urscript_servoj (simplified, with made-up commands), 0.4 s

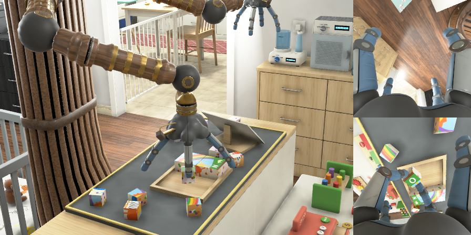R joints 62 84 -111 92 83 -69 -81, 677 -446 111, 0 0 -100, -40 92 0, 36, tips 0 -28 179, 132 0 168, 0 28 179, -132 0 168. L joints 14 65 60 81 -58 -112 9, 574 755 290, 0 0 -100, 0 -100 0, 195, tips 0 110 179, 110 0 179, 0 -110 179, -110 0 179. Torso joints 467. Base. Camera 1180 -1656 801, -38 85 -37, 92 39 -4
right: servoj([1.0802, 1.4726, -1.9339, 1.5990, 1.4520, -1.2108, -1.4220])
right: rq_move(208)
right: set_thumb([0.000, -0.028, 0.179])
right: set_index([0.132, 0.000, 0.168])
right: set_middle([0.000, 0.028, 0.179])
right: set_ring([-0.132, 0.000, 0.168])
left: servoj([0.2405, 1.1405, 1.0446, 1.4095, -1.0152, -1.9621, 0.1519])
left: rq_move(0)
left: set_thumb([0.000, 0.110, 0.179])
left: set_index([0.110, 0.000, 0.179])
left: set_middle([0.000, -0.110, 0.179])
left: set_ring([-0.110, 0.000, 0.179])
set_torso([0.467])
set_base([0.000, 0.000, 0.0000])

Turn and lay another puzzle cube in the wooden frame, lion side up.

right: servoj([0.9728, 1.4744, -1.9381, 1.5847, 1.4653, -1.1966, -2.0742])
right: rq_move(227)
right: set_thumb([0.000, -0.025, 0.178])
right: set_middle([0.000, 0.022, 0.177])
right: set_ring([-0.131, 0.000, 0.169])
set_base([0.000, 0.000, -0.0001])
